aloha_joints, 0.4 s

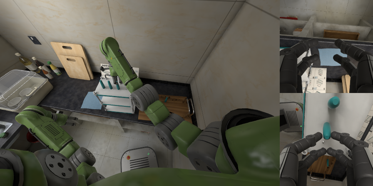R joints -28 39 49 29 110 159 139, 581 67 400, 0 0 -100, 100 -3 0, 16, tips 18 -15 146, 18 17 147, -18 8 144, -18 -8 144. L joints 44 -27 72 69 141 135 -15, 398 434 247, 22 -6 -97, 26 96 0, 32, tips 18 24 146, 18 -24 147, -18 -24 146, -18 24 146. Torso joints 841. Base. Camera 105 -9 900, 57 -9 -81, -16 -99 0
[0.764, -0.479, 1.250, 1.210, 2.469, 2.349, -0.265, 0.25, 0.018, 0.024, 0.146, 0.018, -0.024, 0.147, -0.018, -0.024, 0.146, -0.018, 0.024, 0.146, -0.487, 0.680, 0.852, 0.506, 1.914, 2.784, 2.429, 0.12, 0.018, -0.015, 0.146, 0.018, 0.017, 0.147, -0.018, 0.008, 0.144, -0.018, -0.008, 0.144, 0.841, 0.000, 0.000, 0.000]

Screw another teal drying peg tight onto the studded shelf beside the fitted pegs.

[0.764, -0.478, 1.250, 1.210, 2.469, 2.349, -0.265, 0.25, 0.018, 0.024, 0.146, 0.018, -0.024, 0.147, -0.018, -0.024, 0.146, -0.018, 0.023, 0.146, -0.482, 0.783, 0.855, 0.324, 2.094, 2.577, 1.687, 0.15, 0.018, -0.016, 0.145, 0.018, 0.019, 0.146, -0.018, 0.015, 0.146, -0.018, -0.015, 0.146, 0.841, 0.000, 0.000, 0.000]
